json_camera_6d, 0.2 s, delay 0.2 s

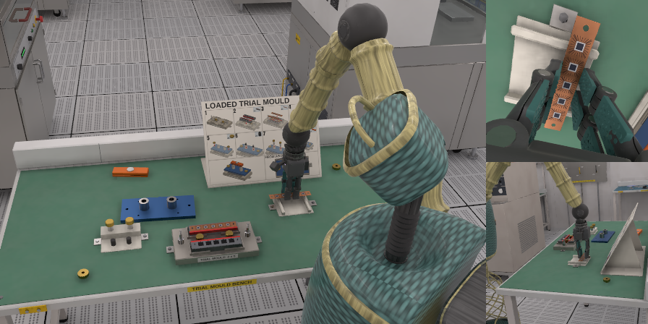R 160 101 1793, -3 83 56, -19 -56 81, 24. Base. Camera 1122, 3 -83 -56
{"arm": {"position": [0.160, 0.101, 1.793], "rotation": [-0.981, 0.083, -0.175, -0.191, -0.556, 0.809], "gripper": 0.024}, "base": [0.000, 0.000, 0.000]}

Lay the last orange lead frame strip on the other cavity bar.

{"arm": {"position": [0.130, 0.075, 1.733], "rotation": [-0.981, 0.084, -0.174, -0.191, -0.556, 0.809], "gripper": 0.019}, "base": [0.000, 0.000, 0.000]}
